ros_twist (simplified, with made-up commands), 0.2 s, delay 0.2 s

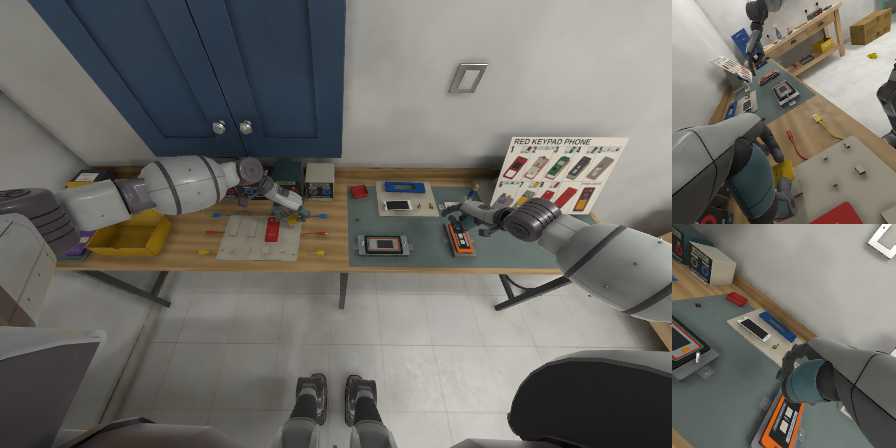R 544 -413 96, -1 0 -100, 98 18 -1, 0, tips 44 96 117, 40 136 150, 7 50 80. L 599 184 50, -5 0 -100, -3 100 0, 15, tips 24 -33 134, 26 -81 136, 9 -55 83. Base. Head 2 56. Camera 110 3 758, 56 2 -83, 3 -100 0

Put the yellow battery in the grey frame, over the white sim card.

right_twist: {linear: {x: 0.000, y: 0.000, z: 0.000}, angular: {x: 0.00, y: 0.00, z: 0.00}}
right_gripper: {position: 0.000}
right_thumb: {thumb_x: 0.000, thumb_y: 0.000, thumb_z: 0.000}
right_index: {index_x: 0.000, index_y: 0.000, index_z: 0.000}
right_middle: {middle_x: 0.000, middle_y: 0.000, middle_z: 0.000}
left_twist: {linear: {x: -0.080, y: -0.222, z: 0.045}, angular: {x: -0.03, y: 0.03, z: 0.52}}
left_gripper: {position: 0.000}
left_thumb: {thumb_x: 0.000, thumb_y: 0.000, thumb_z: 0.000}
left_index: {index_x: 0.000, index_y: 0.000, index_z: 0.000}
left_middle: {middle_x: 0.000, middle_y: 0.000, middle_z: 0.000}
cmd_vel: {linear: {x: 0.000, y: 0.000}, angular: {z: 0.00}}
head: {pan: 0.00, tilt: 0.00}
